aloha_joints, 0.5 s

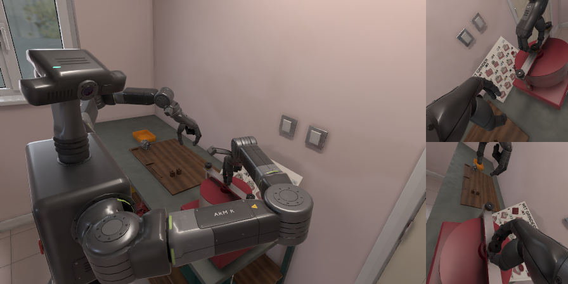R joints 98 27 -94 94 91 -53 10, 493 9 286, 0 0 -100, 53 85 0, 23, tips 15 27 124, 24 66 125, 5 65 125, -10 43 56, -22 42 51. L joints 122 66 -111 111 94 -58 17, 462 257 347, 0 0 -100, -88 48 0, 41, tips 15 -19 124, 24 -75 126, 7 -75 125, -10 -40 66, -22 -39 60. Torso joints 383. Base. Camera -61 -550 812, 58 70 -43, 79 -60 8
[2.136, 1.147, -1.938, 1.940, 1.649, -1.010, 0.305, 0.43, 0.015, -0.019, 0.124, 0.024, -0.075, 0.126, 0.007, -0.075, 0.125, -0.010, -0.040, 0.066, -0.022, -0.039, 0.060, 1.709, 0.480, -1.641, 1.641, 1.580, -0.917, 0.182, 0.24, 0.015, 0.027, 0.124, 0.024, 0.066, 0.125, 0.005, 0.065, 0.125, -0.010, 0.043, 0.056, -0.022, 0.042, 0.051, 0.383, 0.000, 0.000, 0.000]

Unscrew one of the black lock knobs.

[2.135, 1.149, -1.939, 1.943, 1.648, -1.009, 0.305, 0.43, 0.015, -0.019, 0.124, 0.024, -0.074, 0.126, 0.007, -0.075, 0.125, -0.010, -0.040, 0.067, -0.021, -0.040, 0.060, 1.579, 0.299, -1.460, 1.172, 2.099, -1.351, -1.072, 0.09, 0.018, 0.049, 0.117, 0.022, 0.055, 0.122, 0.006, 0.056, 0.121, -0.011, 0.042, 0.056, -0.021, 0.041, 0.052, 0.384, 0.000, 0.000, 0.000]
